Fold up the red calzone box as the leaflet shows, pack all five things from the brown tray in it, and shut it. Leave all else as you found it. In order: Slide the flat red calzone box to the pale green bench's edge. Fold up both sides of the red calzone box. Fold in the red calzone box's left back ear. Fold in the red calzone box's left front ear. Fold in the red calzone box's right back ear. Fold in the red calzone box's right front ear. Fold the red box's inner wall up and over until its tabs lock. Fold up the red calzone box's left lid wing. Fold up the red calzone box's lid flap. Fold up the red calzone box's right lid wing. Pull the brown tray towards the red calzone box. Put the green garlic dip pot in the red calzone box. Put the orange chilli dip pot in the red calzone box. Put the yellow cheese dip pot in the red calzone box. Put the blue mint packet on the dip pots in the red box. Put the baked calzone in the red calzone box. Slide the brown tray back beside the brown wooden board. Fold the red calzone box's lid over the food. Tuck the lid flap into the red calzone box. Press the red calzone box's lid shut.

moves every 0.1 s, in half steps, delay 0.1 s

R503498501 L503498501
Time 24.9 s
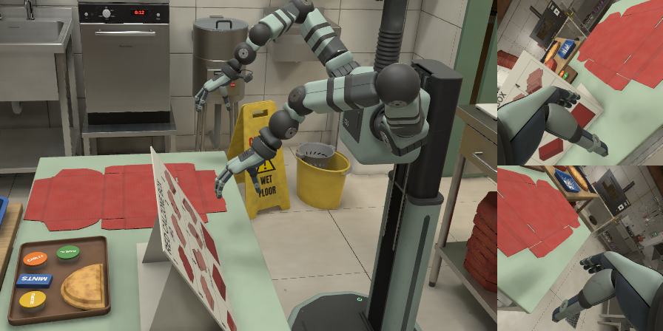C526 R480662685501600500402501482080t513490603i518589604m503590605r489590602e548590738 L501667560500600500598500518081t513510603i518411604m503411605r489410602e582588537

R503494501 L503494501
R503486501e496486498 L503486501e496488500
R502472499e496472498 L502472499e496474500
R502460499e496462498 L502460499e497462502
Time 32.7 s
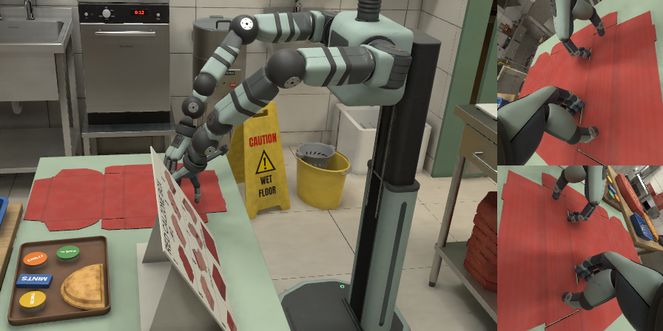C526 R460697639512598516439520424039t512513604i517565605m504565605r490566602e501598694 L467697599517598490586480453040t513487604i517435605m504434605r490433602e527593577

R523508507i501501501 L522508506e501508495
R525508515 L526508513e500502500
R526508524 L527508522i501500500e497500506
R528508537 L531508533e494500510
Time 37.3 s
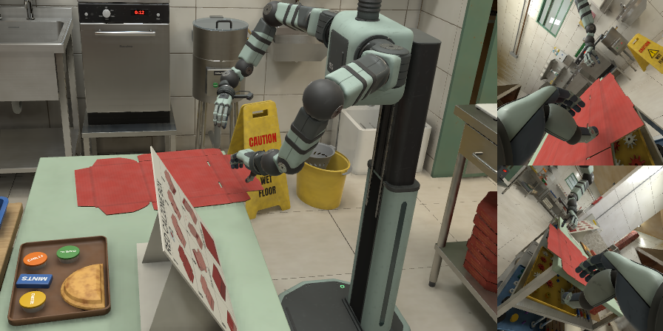C526 R487688717493588454487453412040t512513604i517566605m504566605r490566602e529601773 L505688625475588540546547425040t513487604i518434605m504434606r490433602e547602551

R504498500
hold
R501498495500502500500 L501498502499500498500
R498496469510508497500 L496496505494492490500
R495494440521512492500 L490494506485482483500
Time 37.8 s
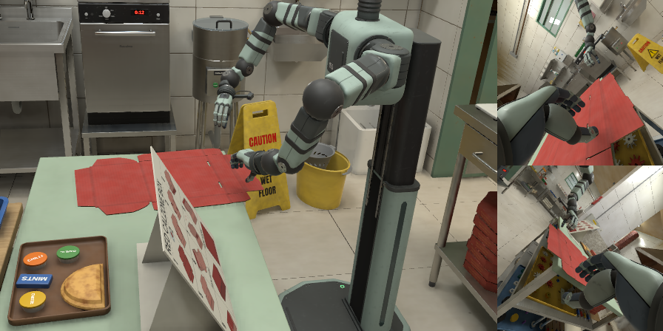C526 R487688717493588454486453413040t512513604i517566605m504566605r490566602e530601773 L505688625476589540546546424040t513487604i518434605m504434606r490433602e546602552

R494490427527514491500 L487494505482476481500
R494490427527516491500 L487494505481476479500
R494490427527516491500 L487494505481476479500
R494492427526516489500e456472452 L486492508481476479500
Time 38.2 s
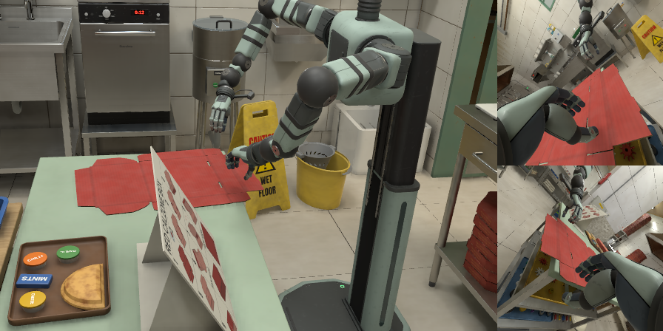C526 R486687704495595471475470408040t512513604i517566605m504566605r490566602e524592768 L502687626484595526563530429040t513487604i518435605m504434606r490433602e542595555

R494492427526516489500 L486494508481476479500
R494492427525516492500 L488494507481476479500
R493490425525516492500 L487494505481474479500
R493492425525516492500 L484494505482476481500
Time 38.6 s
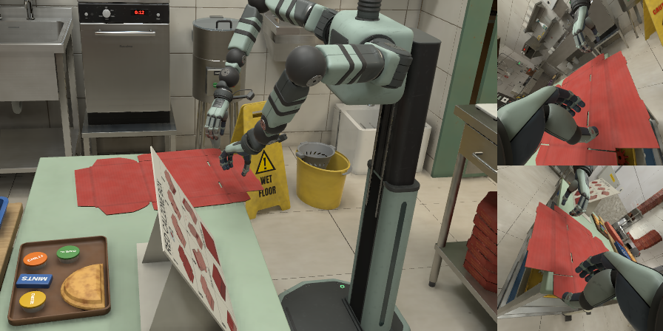C526 R484686689500600490463491408040t512513604i517566605m504566605r490566602e514585756 L499686627496599511578510438040t513487604i518435605m504434606r490433602e536586564

R494492430525516492500 L484494505481476479500
R495492436523514491500 L486494504481476479500
R496492446519512493500 L489494504484478484500
R498496457515510494500 L491494505488484488500
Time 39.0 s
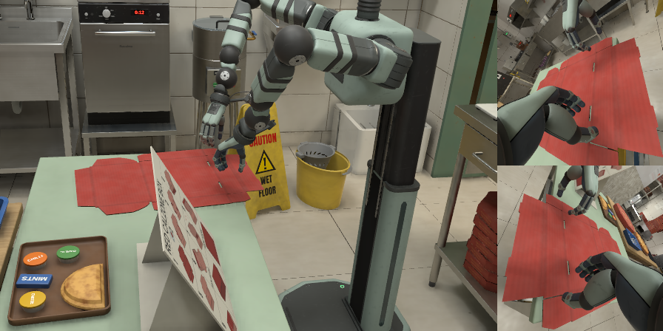C526 R483685675506599508453511413040t512513604i517566605m504566605r490566602e505579736 L496685628511599498588490453040t513487604i518435605m504434606r490433602e530578577

R498496469511506496500 L495496503492488491500
R500496477508504498500 L497496502493492492500
R502496487
R502498496
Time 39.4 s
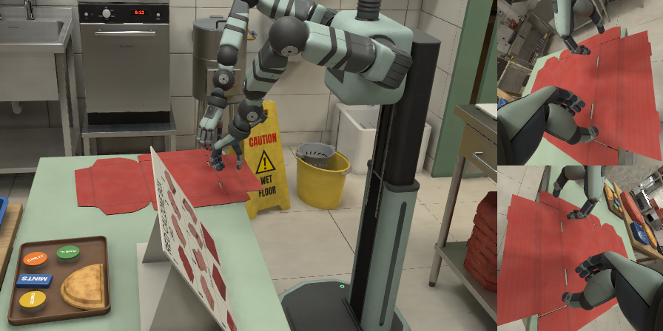C526 R482684668511598518448521417040t512513604i517566605m504566605r490566602e503577723 L494684629519598492591479463040t513487604i518435605m504434606r490433602e527576585

R502498499500500500500 L503500501
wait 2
R503500501
R501500502
R502502503
hold
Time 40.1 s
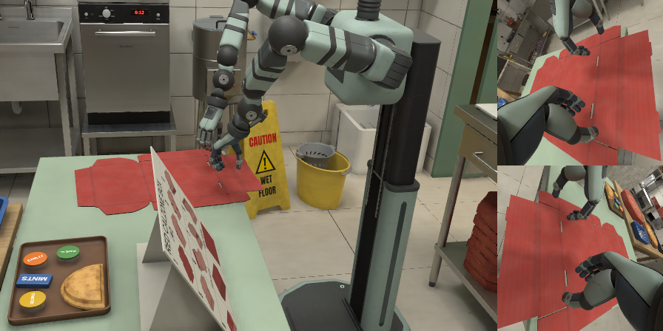C526 R482684668511598518448521417040t512513604i517566605m504566605r490566602e503577723 L494685629519598492591479463040t513487604i518435605m504434606r490433602e527576585

hold
hold
R502528503 L499528503
R499554505 L495556507e483554510
